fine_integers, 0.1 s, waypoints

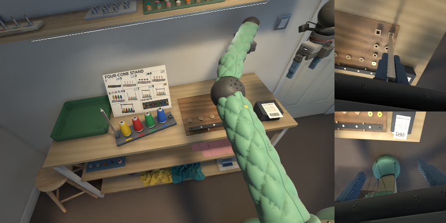R 579 -214 424, 0 0 -100, 0 -100 0, 110. L 920 -242 272, 0 0 -100, -27 -96 0, 12. Base. Camera 271 464 855, 64 -19 -75, -39 -91 -11
57896,-21379,42392,-31399,1,27,11000,91982,-24159,27188,-31084,4355,33,1156,0,0,0

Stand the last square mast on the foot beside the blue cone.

57967,-21367,42357,-31411,0,19,11000,91913,-21964,28417,-31118,4216,11,0,-45,-54,-3
